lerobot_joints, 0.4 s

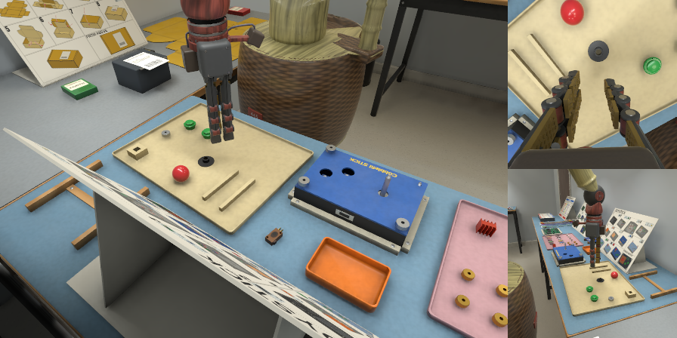R joints -20 1 38 107 1 34 43, 449 159 95, 0 1 -100, -40 -91 -1, 31. Torso joints 247. Camera 764 599 457, -51 -55 -66, -72 69 -1
{"j1.pos": -20.3, "j2.pos": 0.7, "j3.pos": 37.6, "j4.pos": 107.2, "j5.pos": 1.0, "j6.pos": 33.9, "j7.pos": 43.3, "grip.pos": 24, "t1.pos": 247.5}

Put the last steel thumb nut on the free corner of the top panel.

{"j1.pos": -10.2, "j2.pos": 0.3, "j3.pos": 37.8, "j4.pos": 107.8, "j5.pos": 0.1, "j6.pos": 33.8, "j7.pos": -7.2, "grip.pos": 24, "t1.pos": 247.4}
